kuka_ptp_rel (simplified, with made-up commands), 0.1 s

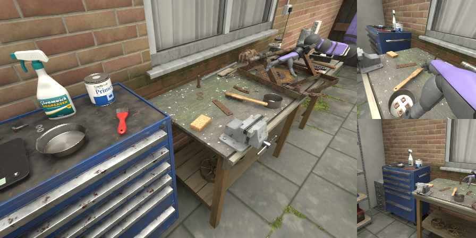R joints 20 -3 114 13 -60 35, 478 -185 176, 49 19 -85, 49 -87 8, 93, tips 14 -29 110, 21 123 106, 4 125 110, -13 125 106, -30 118 84. Torso joints 437. Base. Camera 1538 175 601, -51 -62 -59, -75 66 -4

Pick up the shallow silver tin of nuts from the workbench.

PTP_REL {A1 -3.16, A2 0.15, A3 -2.09, A4 7.10, A5 2.03, A6 0.09}
